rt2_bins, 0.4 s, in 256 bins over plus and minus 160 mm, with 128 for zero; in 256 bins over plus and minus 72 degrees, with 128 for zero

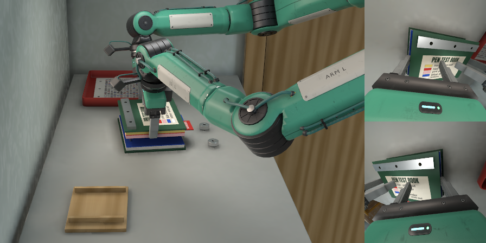R 686 -280 68, -7 37 -93, 21 -90 -38, 77. L 655 -137 68, 8 -34 -94, 22 -91 35, 77. Base. Camera 538 1274 668, 2 -92 -39, -100 -4 3

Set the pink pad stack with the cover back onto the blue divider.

0 128 129 113 128 128 128 81 128 129 113 128 128 128 81 128 128 128
